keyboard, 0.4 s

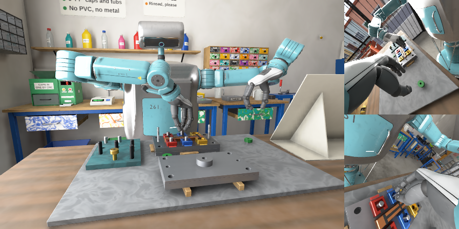R 35 179 659, 1 100 5, 76 -5 64, 2, tips 14 38 124, 24 55 126, 6 55 124. L 308 101 671, 0 100 0, 96 0 26, 41, tips 15 -18 124, 23 -74 126, 7 -74 125. Base. Camera 1136, 0 19 98, 100 0 0

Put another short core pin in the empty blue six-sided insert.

R> f8 x2
